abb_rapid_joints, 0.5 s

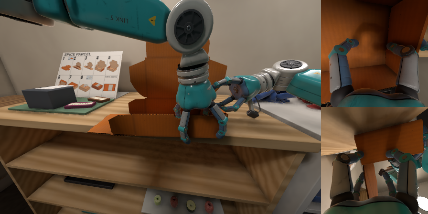R joints 44 35 -19 82 -68 78 82, 511 -124 76, -8 95 -31, -55 22 80, 66, tips 0 -40 123, 41 0 122, 0 39 124, -39 0 123. L joints 98 23 -86 96 -99 64 56, 427 -69 19, 19 -23 -95, 73 -62 29, 82, tips 0 44 123, 53 0 123, 0 -51 123, -52 0 124. Torso joints 331. Base. Camera 171 8 161, 94 8 -33, 9 -100 0
T_ROB_R: MoveAbsJ [43.7,35.2,-18.9,82.3,-68.4,78.3,82.1], vmax, fine, tool0;
T_ROB_R: g_MoveTo 65.9;
T_ROB_R: Set_thumb [0.0,-39.8,123.5];
T_ROB_R: Set_index [41.4,0.0,122.3];
T_ROB_R: Set_middle [0.0,39.5,123.5];
T_ROB_R: Set_ring [-39.5,0.0,122.9];
T_ROB_L: MoveAbsJ [98.1,22.6,-85.9,96.5,-99.4,64.4,56.1], vmax, fine, tool0;
T_ROB_L: g_MoveTo 81.8;
T_ROB_L: Set_thumb [0.0,44.1,123.4];
T_ROB_L: Set_index [53.1,0.0,123.2];
T_ROB_L: Set_middle [0.0,-51.2,123.3];
T_ROB_L: Set_ring [-51.8,0.0,123.5];
Set_torso [330.6];
Set_base [0.0,0.0,0.0];

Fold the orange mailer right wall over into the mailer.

T_ROB_R: MoveAbsJ [43.3,34.8,-19.0,82.9,-68.8,77.1,82.5], vmax, fine, tool0;
T_ROB_R: g_MoveTo 66.1;
T_ROB_R: Set_thumb [0.0,-39.9,123.5];
T_ROB_R: Set_index [37.3,0.0,123.3];
T_ROB_R: Set_middle [0.0,39.7,123.5];
T_ROB_R: Set_ring [-38.3,0.0,122.6];
T_ROB_L: MoveAbsJ [97.6,22.6,-85.3,96.6,-99.9,62.9,55.9], vmax, fine, tool0;
T_ROB_L: g_MoveTo 100.6;
T_ROB_L: Set_thumb [0.0,62.6,121.5];
T_ROB_L: Set_index [50.7,0.0,123.1];
T_ROB_L: Set_middle [0.0,-51.9,123.2];
T_ROB_L: Set_ring [-51.8,0.0,122.5];
Set_base [0.2,0.0,0.0];
